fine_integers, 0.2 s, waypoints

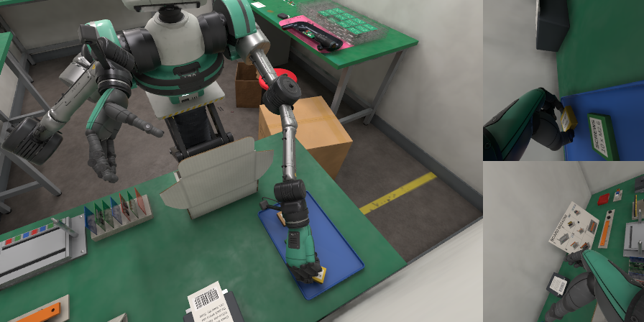R 483 -220 365, 86 34 -37, 26 -93 -26, 96, tips 15 -12 123, 21 106 124, 4 106 125, -13 107 122, -28 104 102. L 760 60 23, 54 39 -75, -59 80 -1, 21, tips 15 -21 124, 15 -71 125, 6 -43 69, -10 -40 62, -21 -40 56. Base. Camera 839 -169 692, -57 28 -77, 46 89 -3
48290,-22009,36468,-23405,-1110,-14961,9600,1493,-1202,12307,2112,10564,12424,394,10633,12533,-1256,10668,12163,-2814,10436,10223,76012,6046,2264,-7653,23155,2783,2087,1539,-2120,12381,1536,-7079,12487,619,-4336,6912,-955,-4028,6162,-2078,-4002,5595,0,0,0

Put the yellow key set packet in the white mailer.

48269,-22003,36480,-23404,-1111,-14965,9600,1492,-1200,12307,2113,10562,12425,393,10631,12533,-1256,10666,12164,-2814,10434,10224,75961,6056,4093,-7656,23150,2776,608,1628,-3468,12113,1651,-5687,12189,619,-4335,6617,-956,-4024,5898,-2095,-4007,5459,-5,2,-3
